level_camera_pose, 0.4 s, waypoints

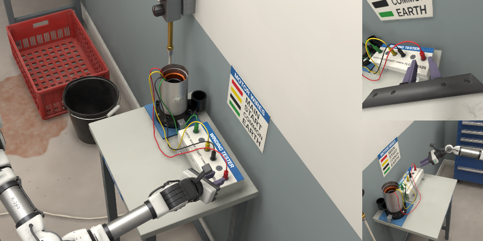R 140 1435 1076, 58 48 66, 75 0 -66, 28. Camera 1547, 2 74 67, 100 -2 0
R535859519558548566575500434028

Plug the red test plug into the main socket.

R524843508551563559575500434028
